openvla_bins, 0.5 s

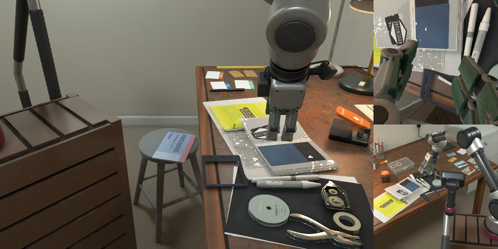R 193 -7 619, 14 58 80, -13 81 -57, 56. Camera 440, -1 -88 -47

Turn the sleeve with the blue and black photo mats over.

174 142 160 99 73 99 128
